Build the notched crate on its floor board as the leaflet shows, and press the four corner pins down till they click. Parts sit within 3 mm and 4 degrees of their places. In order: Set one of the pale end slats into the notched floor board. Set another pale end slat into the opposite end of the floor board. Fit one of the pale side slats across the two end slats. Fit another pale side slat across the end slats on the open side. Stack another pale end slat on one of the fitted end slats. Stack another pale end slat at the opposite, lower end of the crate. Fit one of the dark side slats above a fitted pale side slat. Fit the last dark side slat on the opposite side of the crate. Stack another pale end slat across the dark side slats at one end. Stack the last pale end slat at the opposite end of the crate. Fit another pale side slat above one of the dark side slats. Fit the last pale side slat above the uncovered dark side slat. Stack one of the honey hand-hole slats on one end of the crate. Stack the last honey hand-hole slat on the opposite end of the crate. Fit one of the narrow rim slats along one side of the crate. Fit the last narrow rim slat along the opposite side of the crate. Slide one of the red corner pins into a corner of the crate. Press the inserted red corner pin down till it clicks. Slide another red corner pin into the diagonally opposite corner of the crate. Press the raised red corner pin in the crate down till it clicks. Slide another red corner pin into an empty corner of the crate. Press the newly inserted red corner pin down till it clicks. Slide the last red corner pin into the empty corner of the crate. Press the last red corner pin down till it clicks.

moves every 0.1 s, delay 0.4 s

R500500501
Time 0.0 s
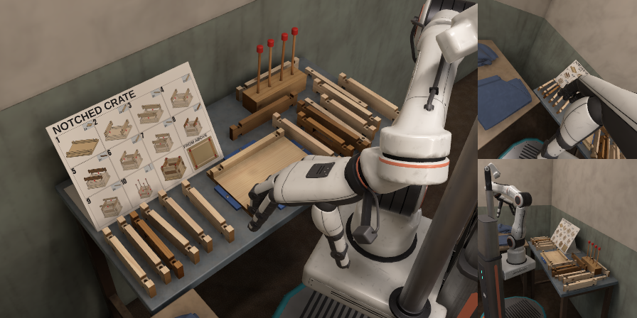C546 R527684383500600500414500550136t521485675i530648677m506649678r482650673l460647646e597630466

hold
Ri501500500m501500500r500485502l500497502
Ri503500500m502500500r501441491l502469509
Ri503500500m503500500r502417458l509424494
Rr503432425l510415454
Rr502471436l506448436
Rr501495468l501487452
Rl500502483
Rr501500497l501500495
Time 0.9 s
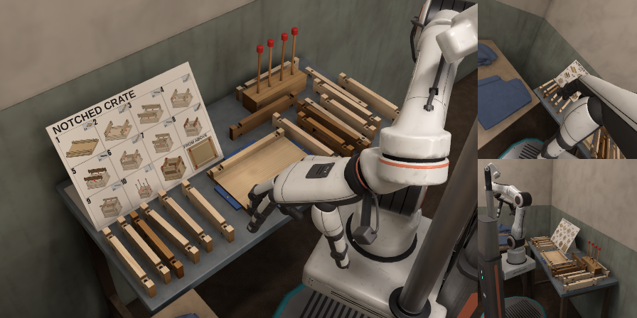C546 R527684383500600500414500550136t521485675i533648677m508649678r484571644l467585649e597630466

Rl501500497 B496498500
Rl501500497 B486493500
B473486500
R504498501l500501498 B460480500
B452476500
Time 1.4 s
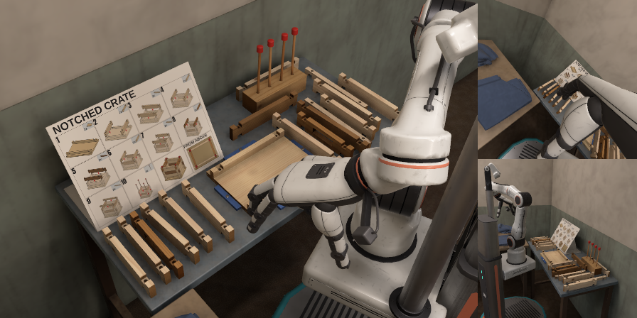C546 R527684383500600501413500550136t521484675i533648677m509649678r486557595l470554588e597630466

B448474500
B449475500
B454477500
B462481500
B473486500
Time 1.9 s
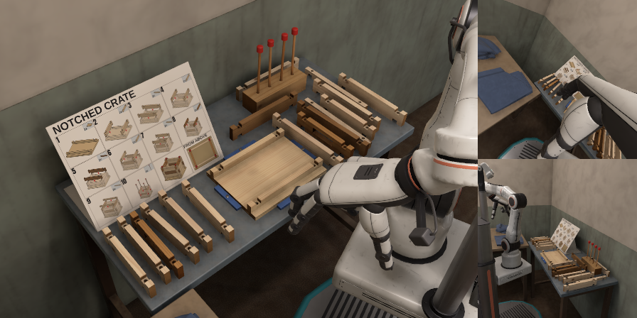C546 R548684382501600500413500550136t521484675i533648677m509649678r486557594l470555585e615630465

B485492500
hold
hold
hold
hold
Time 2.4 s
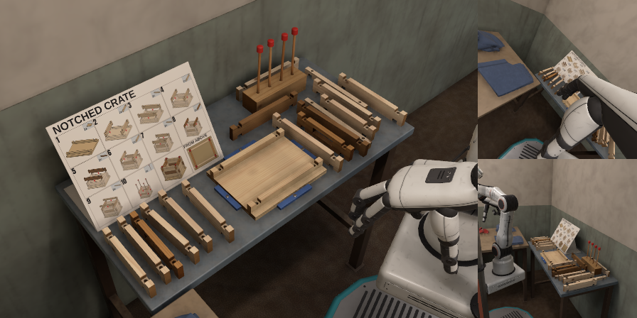C546 R572683380500600501413499550136t521484675i533648677m509649678r486557594l470555585e641630464

hold
hold
hold
R500502501
R500509501e500509500
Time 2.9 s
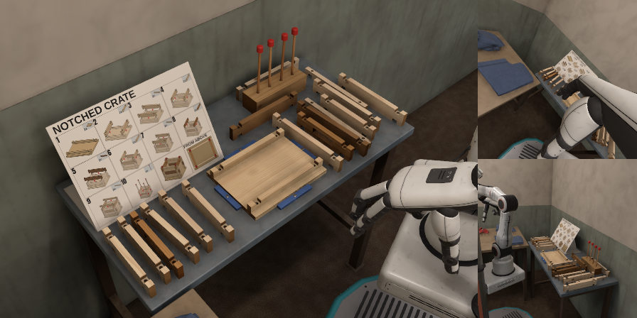C546 R571684380500600501413500550136t521484675i533648677m509649678r486557594l470555585e642630463

R500518501e500518500
R500524501e500522500
R500524501e500521501
R501522502e500521501
R501517501e500520501
R500510501e500517499
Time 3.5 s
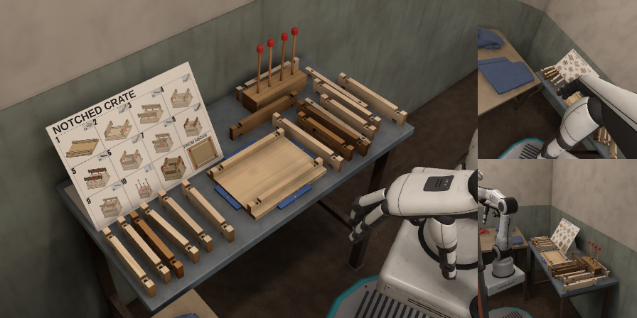C546 R571689380500600501413500550136t521484675i533648677m509649678r486557594l470555585e642634463

hold
hold
hold
hold
hold
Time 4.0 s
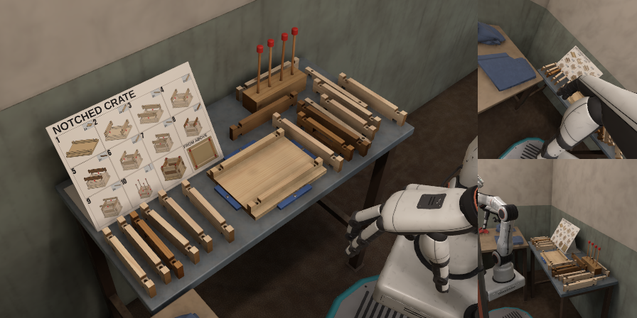C546 R571699380500600500414500550136t521484675i533648677m509649678r486557594l470555585e642645464

R500493502t500505501i501492501m500494500
R498487504500499500500t500511501i501486501m500489500
R495488507500498500500t500512501i500487500m500488500
R491494510500497500500t500513500i500489500m500488500
R485501515500495501500t500512500i500488500m500488500
R481507520500493501500t500512500i500488500m500488500
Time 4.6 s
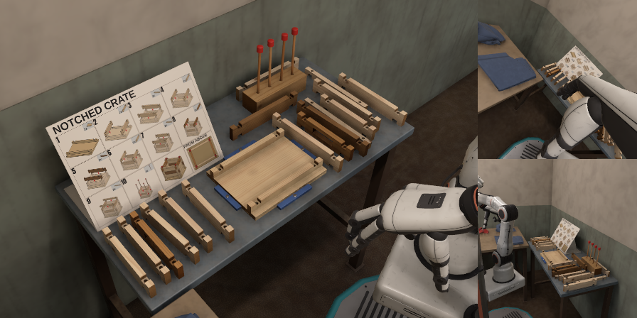C546 R571698381500600501413500550136t521486676i533646678m509648678r486557594l470555585e642645463

R479511523500492502500t500513500i500488500m500488500
R477512524500492502500t500512500i500488500m500488500
R476513525500491502500t500511500i500488500m500488500
R475514525501491502500t500510500i500488500m500488500
R475514526501492503500t500510500i500488500m500488500
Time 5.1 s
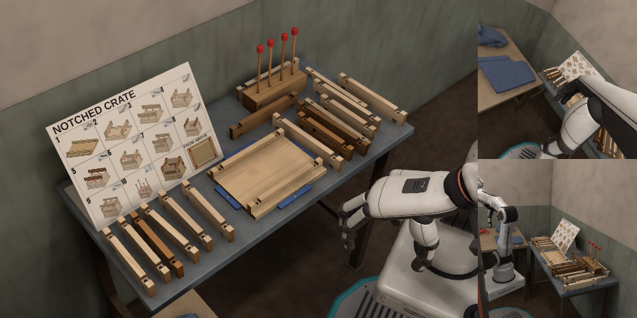C546 R566695386500600501410500544101t522505677i534625678m509629678r486557594l470555585e647647466

R475515526500491503500t500509500i500488500m500488500
R476515525500491503500t500509500i500488500m500488500
R476515525500492503500t500510500i500495500m500488500
R476515525500492503500t500510500i500495500m500495500
R476515525500491503500t500510500m500495500
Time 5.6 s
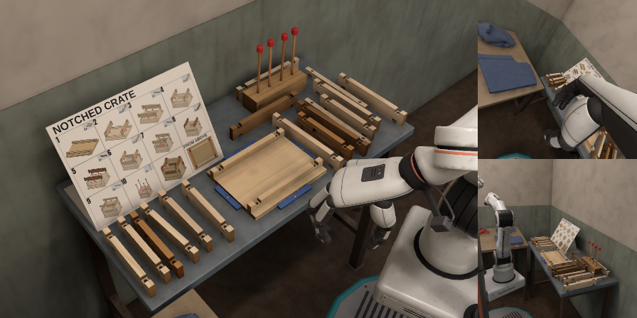C546 R551704400499600501404499527060t522524677i534603678m509607678r486557594l470555585e659650467

R476516526500491503500t500508498i499492498m500495498r500500499l501500498
R476516526500491502500t500501500i500499500m500498500r499500500l501500500
R476515525500492502500t500503499i500498499m500498499
R475516525500492503500t501514497i499494499m500494498r500501497l500501498
R475516525500491503500t499500500i500501500m501500500r500501500l500501500
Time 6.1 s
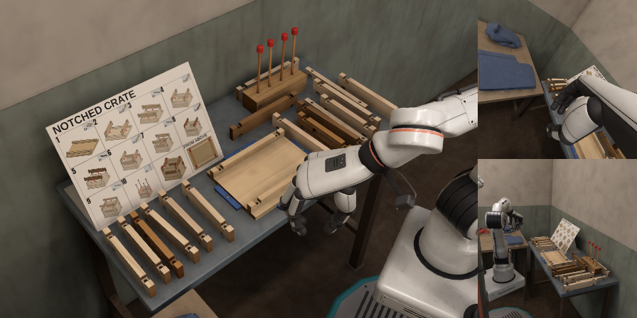C546 R538712412497600501401497510032t522539677i534591678m509593678r486557594l470555585e668651456

R476516525500491502500t500506499i500498500m500497500r500500498l500500498
R476516525500492502500t499492502i501505501m500504502r500500502l500499502
R476517526500492503500
R475517526500491503500r500500502
R475517526500491502500
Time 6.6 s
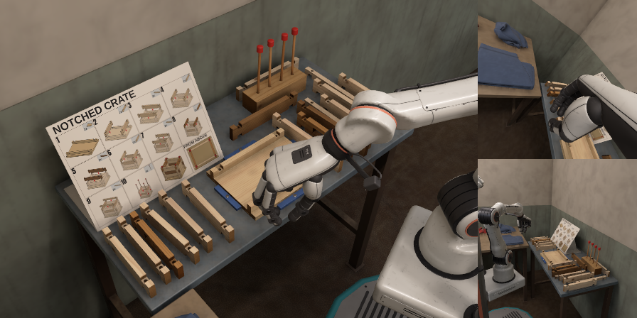C546 R525721425495600499400495493014t522550674i533585677m509586676r486558592l470556583e663647443

R476517525500491502500
R477517524500492502500
R476517524500492502500
R477517524500491501500
R477518525500491501500
